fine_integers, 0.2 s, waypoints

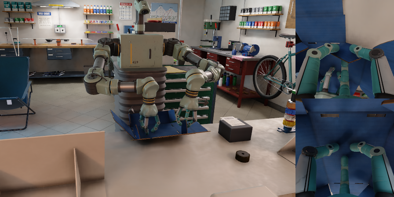R 473 -46 865, 1 0 -100, -88 47 -1, 28, tips 0 -23 144, 19 11 144, -19 11 144. L 533 129 919, -10 -10 -99, 86 49 -14, 28, tips 0 21 147, 20 -11 147, -19 -11 147. Base. Camera 1543 -328 1393, -92 24 -30, 24 97 2
47332,-4590,86510,-16168,26847,-149,2846,0,-2299,14433,1919,1075,14400,-1894,1057,14404,53322,12899,91905,-15482,-26858,2141,2799,0,2114,14667,1953,-1129,14707,-1936,-1103,14692,0,0,0

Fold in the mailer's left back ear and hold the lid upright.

47126,-4724,85810,-16187,26950,-106,3791,0,-2650,14642,2287,1330,14598,-2239,1283,14653,53390,12634,91858,-15477,-26853,2143,1903,0,1614,14667,1453,-829,14707,-1436,-803,14692,-3,3,1
